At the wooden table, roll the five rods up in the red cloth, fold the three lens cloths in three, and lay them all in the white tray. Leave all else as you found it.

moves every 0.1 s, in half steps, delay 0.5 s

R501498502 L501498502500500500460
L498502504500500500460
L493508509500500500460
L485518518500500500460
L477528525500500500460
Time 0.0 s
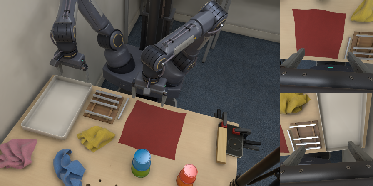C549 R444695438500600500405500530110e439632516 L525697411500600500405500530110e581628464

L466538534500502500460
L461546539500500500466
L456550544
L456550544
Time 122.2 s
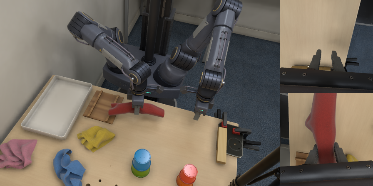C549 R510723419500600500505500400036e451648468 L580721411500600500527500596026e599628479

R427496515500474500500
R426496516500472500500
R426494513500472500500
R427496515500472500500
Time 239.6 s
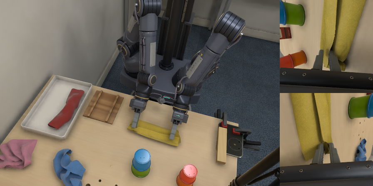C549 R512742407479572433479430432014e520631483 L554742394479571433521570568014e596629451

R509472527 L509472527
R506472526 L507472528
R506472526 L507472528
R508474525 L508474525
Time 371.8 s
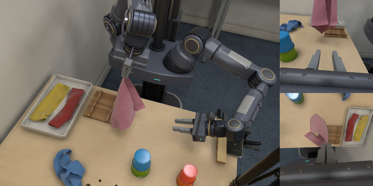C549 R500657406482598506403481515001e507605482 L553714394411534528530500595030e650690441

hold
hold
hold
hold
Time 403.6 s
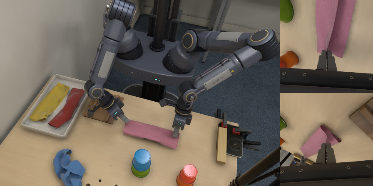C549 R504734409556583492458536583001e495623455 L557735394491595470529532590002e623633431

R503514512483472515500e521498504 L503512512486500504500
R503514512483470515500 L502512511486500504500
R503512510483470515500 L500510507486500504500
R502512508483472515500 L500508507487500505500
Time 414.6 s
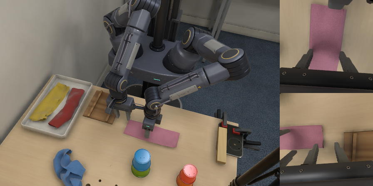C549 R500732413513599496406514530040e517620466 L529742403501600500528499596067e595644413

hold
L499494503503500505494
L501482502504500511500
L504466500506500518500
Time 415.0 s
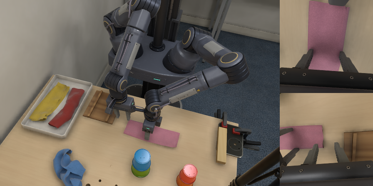C549 R500732413513599496406514530040e517620466 L530746403500600500528500596067e595646412

L509452499507500524500
L520442495509500527500
L534438491509500527494e592496539
L548444488508500525500e598504545
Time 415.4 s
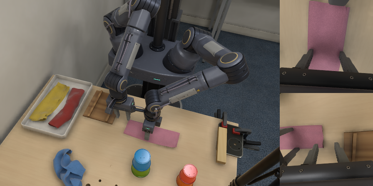C549 R500733413513599496406514530040e517620466 L530745403498600501528500596067e598646413

R501500502499500503500 L558454484508502525494
R504504500 L563458484509502527500
R508508498500498504500 L564458483509500527494
R511510496501498506500 L564458483509500527500
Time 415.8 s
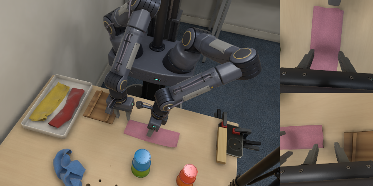C549 R500733413513599496406514530040e517620466 L533735402481598506528500596055e614643419

R513512495501498506500 L564460483509502527494
R515512494501500506500 L562462482508502525500e560542543
R515512494501500506500 L558462484508500525500
R514512496 L548468488508500525500
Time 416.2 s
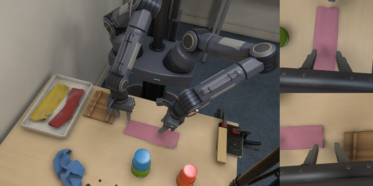C549 R501733412511599496405512529040e518621466 L547724398460591512528500596043e633646430

R511510496500498504500 L539474491508500525500
R510508497500498504500 L525482495507500519500
R506504499502500503500 L517488497504500514497
R501502502501500502500 L507494500
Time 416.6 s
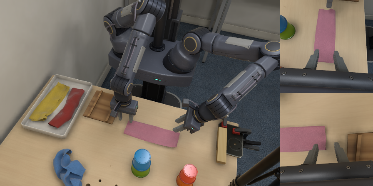C549 R504736411507600497405508529040e523625465 L558717395446582517529500596037e646653440

hold
hold
hold
hold
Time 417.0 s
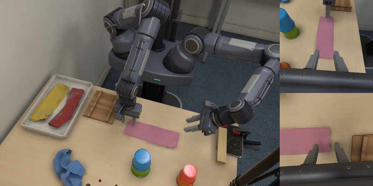C549 R506738410504600498404504528040e526627465 L566712392434572520529500596037e651659444

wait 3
L498496501
hold
L497498502
hold
hold
R500504500 L499498503
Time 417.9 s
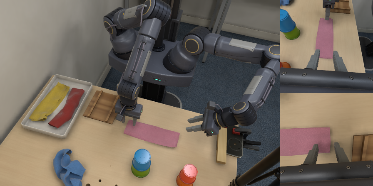C549 R506738410503600499404504528040e526627465 L567712392432571521529500596034e651660444

R503512501
R503518501500502500500
R503520501
R501520502e507518489
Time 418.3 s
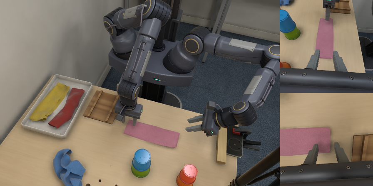C549 R506738410503600499404504528040e526627465 L567712392432571521529500596034e651660444

R501518502
R499512503
R498508501
hold
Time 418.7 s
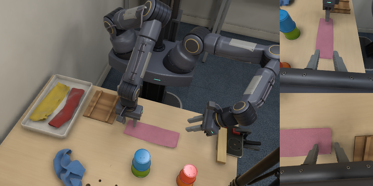C549 R507741409503600499404503529040e527630463 L567712392432571521529500596034e651660444

hold
hold
R499500503
R499502503
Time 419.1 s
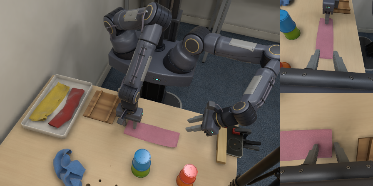C549 R507745409503600499404504529040e528632462 L567712392432571521529500596034e651659444

R499504503
R498504501
R498504501
R499504503
hold
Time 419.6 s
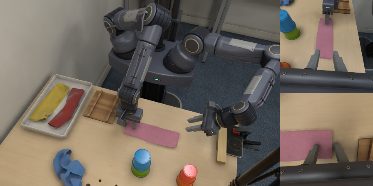C549 R507745409503600499404504529040e528632462 L567712392432571521529500596034e651659444

hold
hold
hold
R501504502500502500494
R503504501
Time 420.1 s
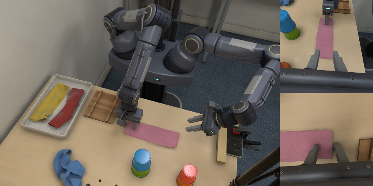C549 R507746409504600499404504529040e527632461 L567712392432571521529500596034e651659444

R505504501
R507504500499500498500
R504504500501500497494
R507504500
R507504500500500500494
R509502499
R505502501499500498494
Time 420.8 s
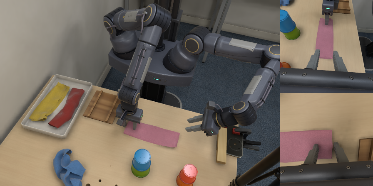C549 R508746409504600498405504529034e527632461 L567712392432571521529500596034e651659444

hold
hold
hold
R501504502500500500494
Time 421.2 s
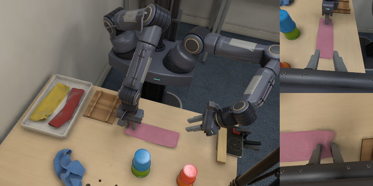C549 R509746409505600499405505530024e527632461 L567712392432571521529500596034e651659444

hold
R502502503500498500495
R504502502
R504504502501498497497
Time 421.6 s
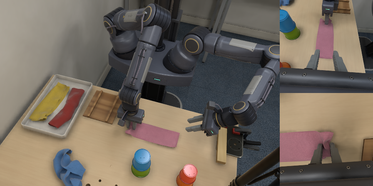C549 R509746408506600498405506530019e527632461 L567712392432571521529500596034e651659444

R504504502
R505504501499500498497
R505502501499500498500
R505502501
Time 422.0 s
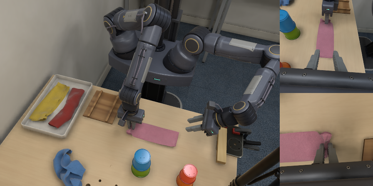C549 R510746408506600498405506530008e527632461 L567712392432571521529500596034e651659444

R503502501501498497504
R504502502
R503502501499500498500
hold
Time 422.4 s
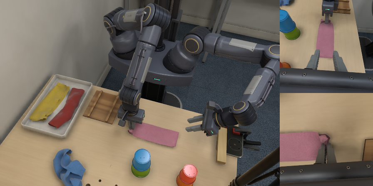C549 R510746408507600498405507529003e527632461 L567712392432571521529500596034e651659444

hold
hold
hold
hold
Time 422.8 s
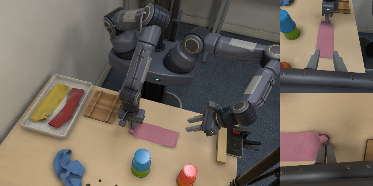C549 R511746408508600498405508529003e526632461 L567712392432571521529500596034e651659444

R501496502
R501494502
R503486501
R503478501501500502500
R504470500
R507466500
R509458499499500503500
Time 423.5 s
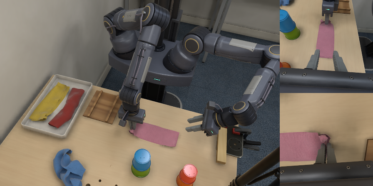C549 R511745408508600498405509529003e526631461 L567712392432571521529500596034e651659444

R509452499
R511448498
R514446496e510486522
R513444495501500502500
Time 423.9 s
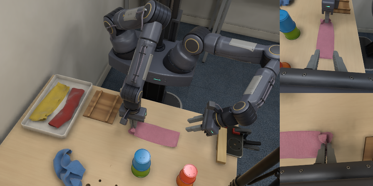C549 R513739408507600498405508529003e527629464 L567712392432571521529500596034e651659444

R514444496
R512444497501500502500
R512442497
R510444497501500502500
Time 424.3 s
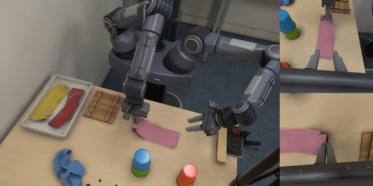C549 R515729407506600498405507529003e529625469 L567712392432571521529500596034e651659444

R510442497
R508444498501500502500e503490517
R506442499e503492517
R504442500501500502500
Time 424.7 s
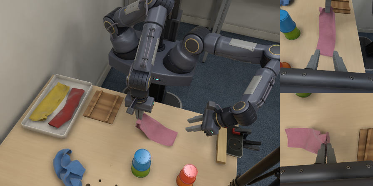C549 R518718406505600499405505529003e530621474 L567712392432571521529500596034e651659444

R500442500
R496442500499502503500
R492442502
R489444504501500502500
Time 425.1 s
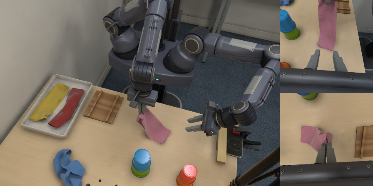C549 R520706405504600499404504529003e530618477 L567712392432571521529500596034e651659444

R486448504
R483452503501500502500
R483458503e496492505
R484464505
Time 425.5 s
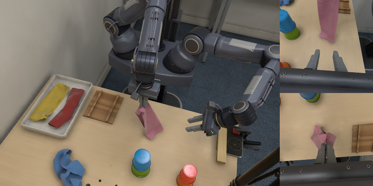C549 R519693405502600499405503530003e528615480 L567712392432571521529500596034e651659444

R487470505501500502500
R487476505
R489480504499500503500
R492486502
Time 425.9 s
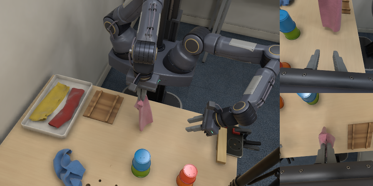C549 R516684405502600500405502530003e525612482 L567712392432571521529500596034e651659444

R495488503
hold
hold
hold
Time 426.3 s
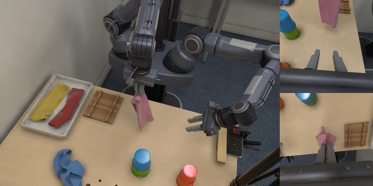C549 R514679405500600500405500530003e524611483 L567712392432571521529500596034e651659444

hold
hold
hold
hold
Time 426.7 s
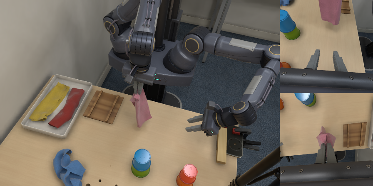C549 R513678405500600500405500530003e523611483 L567712392432571521529500596034e651659444

hold
hold
hold
hold
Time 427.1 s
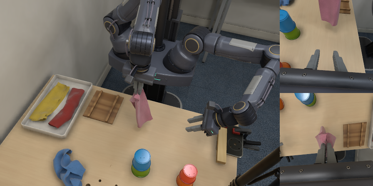C549 R513678405500600500405500530003e523611483 L567712392432571521529500596034e651659444

hold
hold
R497498502500504500500
R494498501499506498500
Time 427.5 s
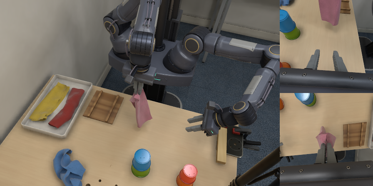C549 R513678405500600500405500530003e523611483 L567712392432571521529500596034e651659444

R488498500499512498500
R486498499497516499500
R483498498497522499500
R478496499497524499500
R473496497496528498500
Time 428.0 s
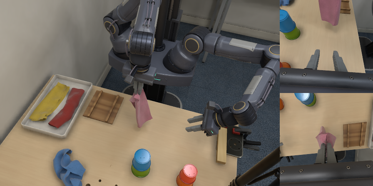C549 R513678405500600500405500531003e523611483 L567712392432571521529500596034e651659444

R470496497496526498500
R466496497497526499500
R463496496497528499500e498506489
R460496495496528498500e497506488
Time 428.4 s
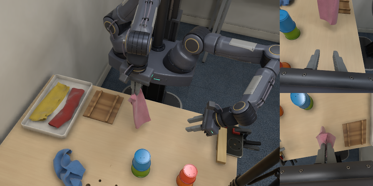C549 R510678404501600498410501543003e523611482 L567712392432571521529500596034e651659444

R460496495496526498500
R460496495497526499500
R462496494497528499500
R462496494497528499500
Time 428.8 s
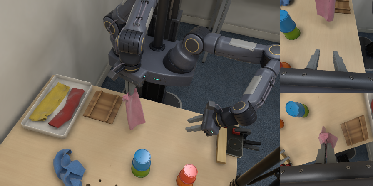C549 R504677403501600496420503559003e522611481 L567712392432571521529500596034e651659444

R460496495496526498500
R459496497496526498500
R460496495497526499500
R462496494497526499500
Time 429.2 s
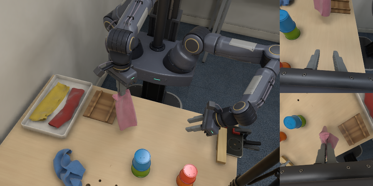C549 R496676402501600494433506574003e520611479 L567712392432571521529500596034e651659444

R462496494497526499500
R460496495495526499500
R460498495495528499500e494508485
R459498497496528498500e494510482
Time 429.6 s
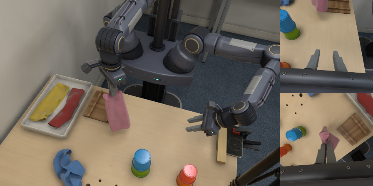C549 R487676400501600491451508587003e518611477 L567712392432571521529500596034e651659444

R461498497497526499500
R461498497497526499500
R461498497497526499500
R463498496496526498500
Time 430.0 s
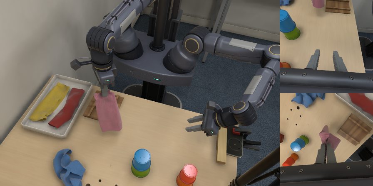C549 R480675398500599489466511593003e516612474 L567712392432571521529500596034e651659444

R466498497496526498500
R469498499496526498500
R472498500497528499500
R476498498497526499500
